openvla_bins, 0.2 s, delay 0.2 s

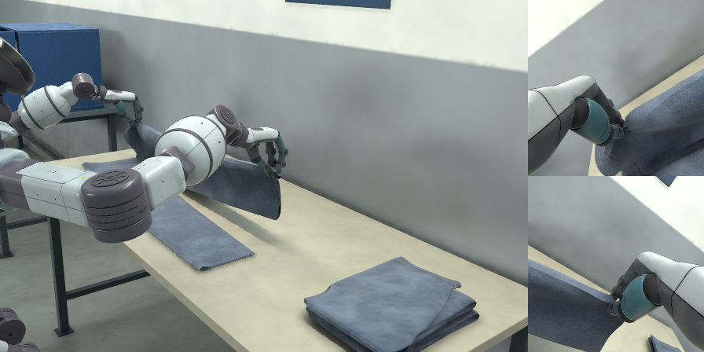R 24 -25 1628, 32 78 53, 74 -56 38, 0, tips 22 45 154, 30 65 156, 6 64 154. L -520 -222 2319, 33 80 50, -78 53 -34, 0, tips 21 -46 154, 31 -63 155, 6 -62 154. Base. Camera 733, 3 -95 -32

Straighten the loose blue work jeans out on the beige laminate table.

128 128 128 128 128 128 0 128 128 128 128 128 128 128 128 128 128 128 128 128 128 128 0 128 128 128 128 128 128 128 128 128 128 128 128
